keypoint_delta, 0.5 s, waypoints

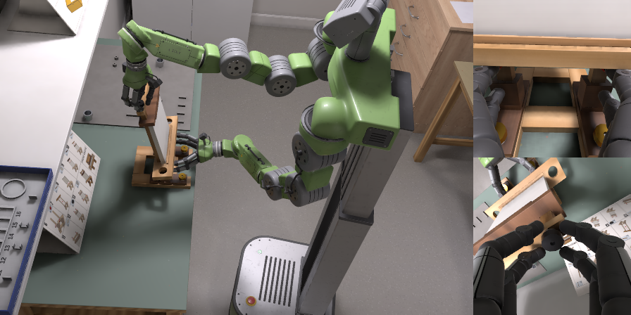R -195 1165 1210, 2 100 -1, -52 0 -85, 17, tips 19 -17 147, 18 17 147, -18 17 147, -18 -17 147. L -88 1480 1281, -98 21 -1, -1 0 100, 124, tips 19 70 147, 18 -70 147, -18 -70 147, -18 70 147. Base. Camera 1579, 7 76 65, 100 -10 0

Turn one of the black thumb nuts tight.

R500500500490500485508500515t500511500i500490500m500491500r500510500 L499500500501500496501500505t499499499i500500500m500500500r500501500 B500500500
